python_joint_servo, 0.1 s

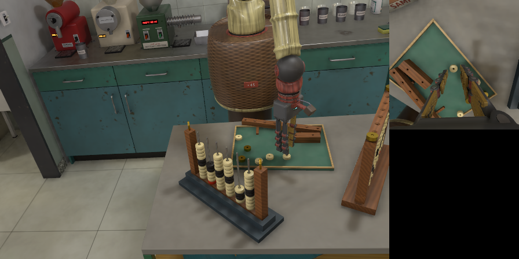R joints -9 35 35 85 0 25 145, 591 91 70, -1 -1 -100, 70 -71 0, 35. Torso joints 417. Base. Camera 1549 -78 781, -83 -12 -54, -6 99 -12
arm.servo_j([-0.160, 0.610, 0.613, 1.484, -0.007, 0.437, 2.532])
arm.gripper.move(0.035)
torso.move(0.417)
base.move(0.000, 0.000, 0.000)

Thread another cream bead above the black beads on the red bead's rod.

arm.servo_j([-0.162, 0.611, 0.617, 1.486, 0.003, 0.430, 2.524])
